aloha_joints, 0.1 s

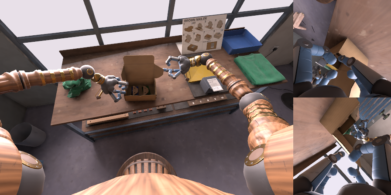R joints 49 55 -83 63 129 -73 -95, 755 -151 175, 0 95 -31, 0 31 95, 15, tips 0 0 179, 35 0 132, 0 34 132, -34 0 132. L joints 56 80 -120 100 111 -38 -64, 618 148 89, 0 -62 -79, 0 79 -62, 9, tips 0 -6 175, 34 0 132, 0 -34 132, -34 0 132. Torso joints 434. Base. Head -2 59. Camera 105 -2 863, 52 -2 -86, -3 -100 0
[0.974, 1.390, -2.090, 1.752, 1.930, -0.664, -1.111, 0.05, 0.000, -0.006, 0.175, 0.034, 0.000, 0.132, 0.000, -0.034, 0.132, -0.034, 0.000, 0.132, 0.853, 0.958, -1.445, 1.104, 2.257, -1.270, -1.661, 0.08, 0.000, 0.000, 0.179, 0.035, 0.000, 0.132, 0.000, 0.034, 0.132, -0.034, 0.000, 0.132, 0.434, 0.000, 0.000, 0.000, -0.031, 1.023]

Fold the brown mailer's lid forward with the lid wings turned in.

[0.971, 1.387, -2.093, 1.748, 1.928, -0.664, -1.110, 0.12, 0.000, 0.009, 0.183, 0.034, 0.000, 0.132, 0.000, -0.034, 0.133, -0.035, 0.000, 0.132, 0.850, 0.958, -1.444, 1.103, 2.257, -1.270, -1.660, 0.08, 0.000, 0.000, 0.179, 0.035, 0.000, 0.132, 0.000, 0.034, 0.133, -0.034, 0.000, 0.132, 0.433, 0.000, 0.000, 0.000, -0.031, 1.023]
